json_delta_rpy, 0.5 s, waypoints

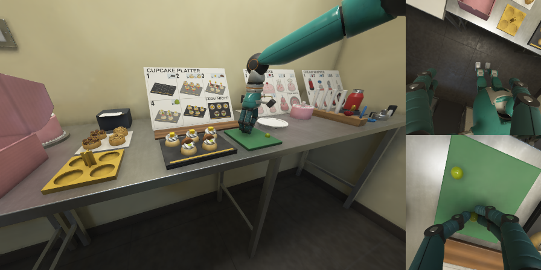R 460 -529 29, 0 0 -100, -7 100 0, 8, tips 0 -13 145, 12 10 146, -12 14 146. L 382 215 412, -1 -1 -100, 0 -100 1, 126, tips 0 75 145, 12 -74 147, -12 -74 147. Base. Head -39 24. Camera 179 -59 233, 71 -58 -41, -63 -77 0

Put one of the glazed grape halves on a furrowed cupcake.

{"right": {"position": {"x": 1.5, "y": 33.2, "z": 40.5}, "rotation": {"roll": 0.0, "pitch": -0.1, "yaw": 0.3}, "grip": 0.00, "thumb": {"thumb_x": 0.0, "thumb_y": 3.4, "thumb_z": -1.2}, "index": {"index_x": 0.0, "index_y": -0.6, "index_z": -0.1}, "middle": {"middle_x": 0.0, "middle_y": -4.3, "middle_z": -1.4}}, "left": {"position": {"x": 0.0, "y": 0.0, "z": 0.1}}}
